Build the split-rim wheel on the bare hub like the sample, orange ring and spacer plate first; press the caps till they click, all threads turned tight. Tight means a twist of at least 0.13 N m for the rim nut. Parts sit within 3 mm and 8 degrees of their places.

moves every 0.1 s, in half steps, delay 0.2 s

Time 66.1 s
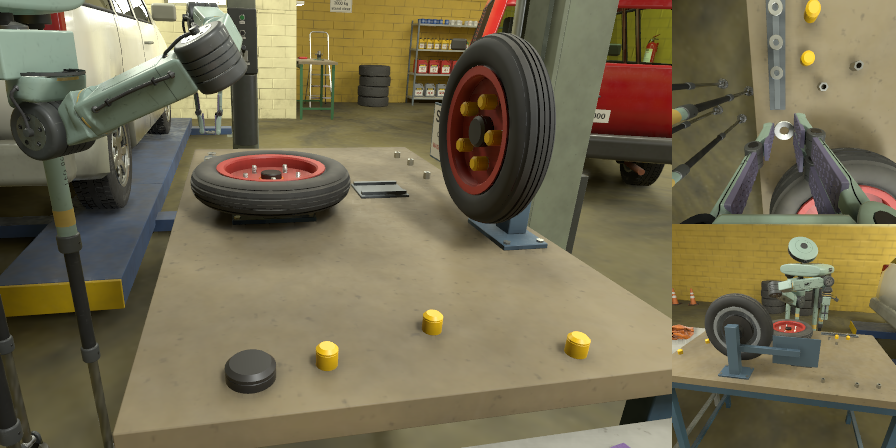C521 R423550549500600501598499520024e446508462

R578502429e471508425
R580502429e467498430
R577502432e472506441
R577502432e466496445
R578502429e466494451
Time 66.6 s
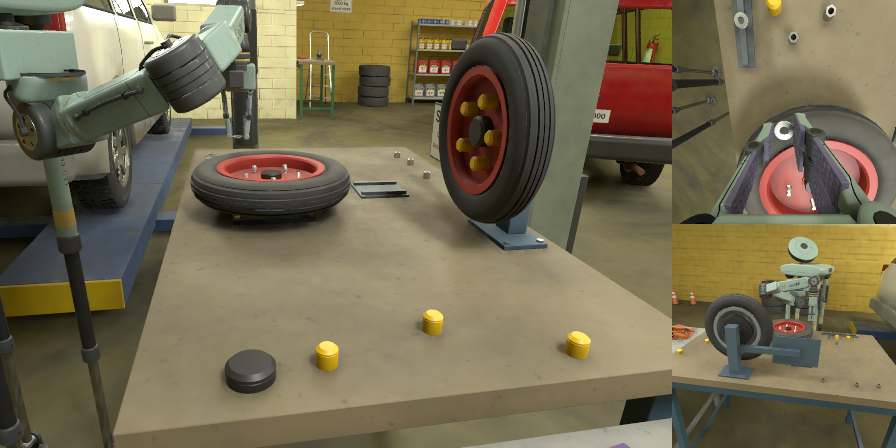C521 R447549528499600501598500520024e439513439

R578500429
R579502431e474500466
R577504432e471486470
R575512432e481498476
R567524441
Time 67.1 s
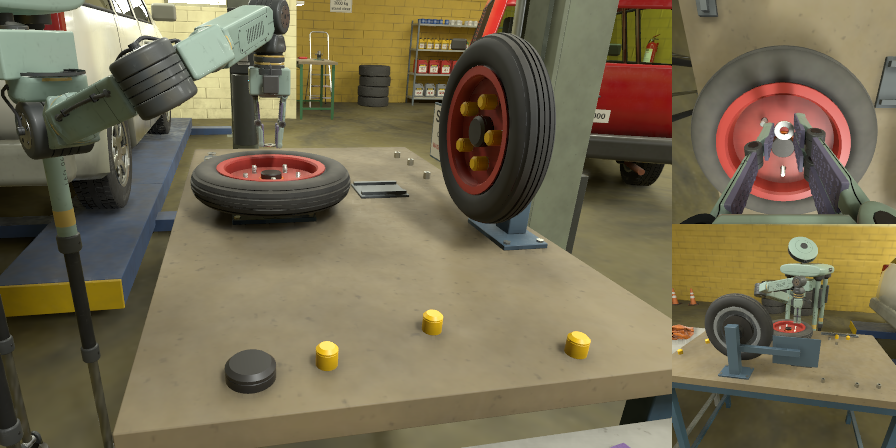C521 R468550509499600501598501520024e431512429

R547536458
R522538482499498498500
R505526497
R500510500
hold
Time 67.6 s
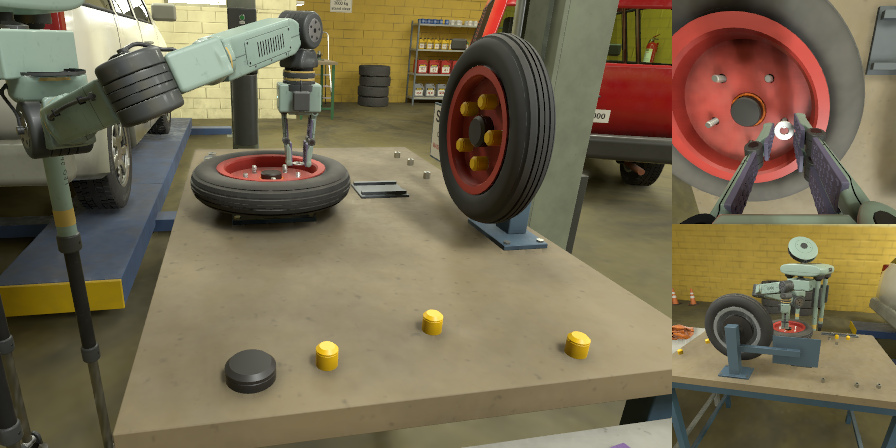C521 R480557497500600501598500521024e430517425

hold
hold
R501504502
R498510501500502500500
R498514501
R500514500
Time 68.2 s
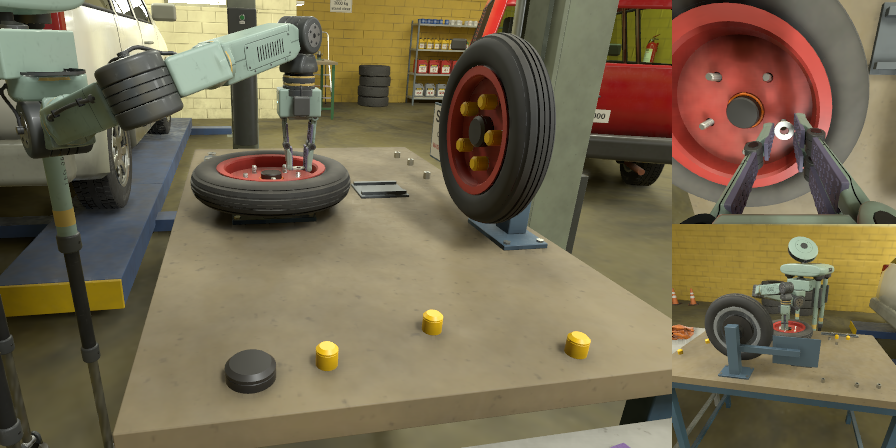C521 R480558497500600501598500521024e430517425

R500516500
R500520500
R500514500
R500508500
hold
